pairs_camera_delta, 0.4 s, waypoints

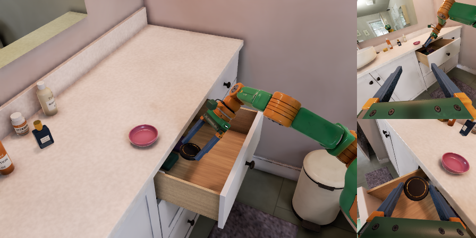R 43 94 1019, -64 74 18, -48 -58 66, 70. L 261 297 597, -59 -32 74, 81 -25 53, 80. Camera 918, -4 -76 -64

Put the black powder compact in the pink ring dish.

R: position x=-31 y=-57 z=-14 rotation rx=-2.3 ry=+11.3 rz=+17.2 grip=-1 | L: position x=+0 y=+0 z=+0
